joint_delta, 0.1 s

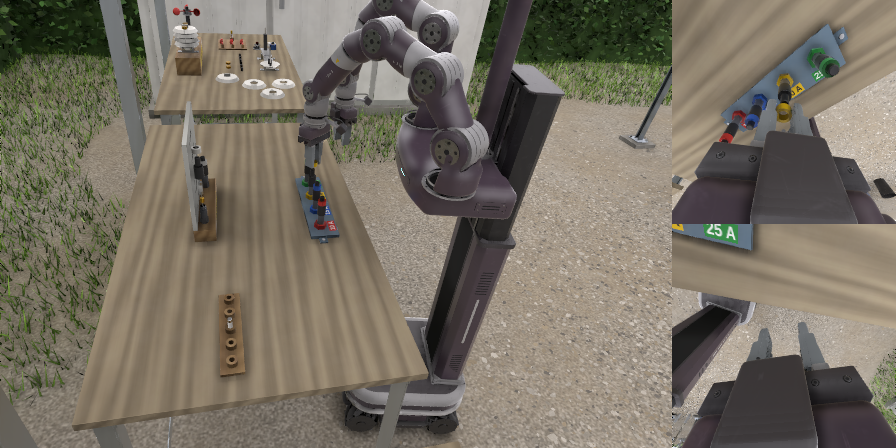R joints 32 3 55 103 0 19 -65, 299 -338 121, -1 0 -100, 55 -84 -1, 39. L joints -43 35 26 79 0 40 5, 393 -117 145, 0 0 -100, -60 -80 0, 23. Torso joints 812. Base. Camera 386 1118 815, -5 -81 -59, -100 1 8

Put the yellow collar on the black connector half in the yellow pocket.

R501501500500501500499500 L499504501498502497524478 B500500500
